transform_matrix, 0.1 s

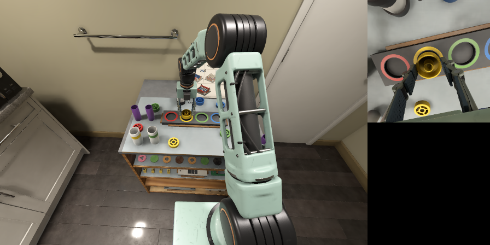R 577 131 77, -1 0 -100, 2 -100 0, 56. Base. Camera -3 136 686, 64 1 -77, 2 -100 0
matrix: 1.000 0.021 -0.006 0.577 0.021 -1.000 -0.004 0.131 -0.006 0.004 -1.000 0.077; gripper: 0.056
base: 0.000 0.000 0.000

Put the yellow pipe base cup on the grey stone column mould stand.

matrix: 1.000 0.021 -0.004 0.577 0.021 -1.000 -0.002 0.131 -0.004 0.002 -1.000 0.076; gripper: 0.054
